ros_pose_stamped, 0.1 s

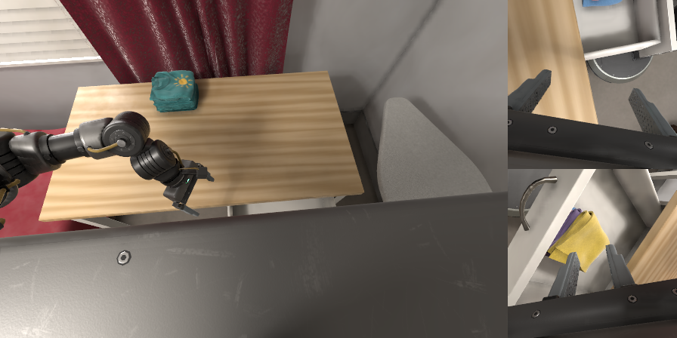R 122 -157 892, 45 33 -83, 48 69 54, 37. L 324 132 962, -15 -34 -93, -91 40 0, 105. Base. Camera 108 -6 1616, 40 -4 -91, -9 -100 0
right_pose: {position: {x: 0.1219, y: -0.1567, z: 0.8920}, orientation: {x: 0.308, y: 0.905, z: 0.242, w: 0.168}}
right_gripper: {position: 0.0367}
left_pose: {position: {x: 0.3240, y: 0.1321, z: 0.9616}, orientation: {x: 0.536, y: -0.823, z: 0.102, w: 0.160}}
left_gripper: {position: 0.1053}
base: {forward: 0.0000, left: 0.0000, turn_left: 0.000}

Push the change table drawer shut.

right_pose: {position: {x: 0.1022, y: -0.1506, z: 0.8954}, orientation: {x: 0.362, y: 0.871, z: 0.261, w: 0.206}}
right_gripper: {position: 0.0337}
left_pose: {position: {x: 0.3244, y: 0.1322, z: 0.9614}, orientation: {x: 0.536, y: -0.823, z: 0.102, w: 0.160}}
base: {forward: 0.0001, left: -0.0001, turn_left: 0.000}
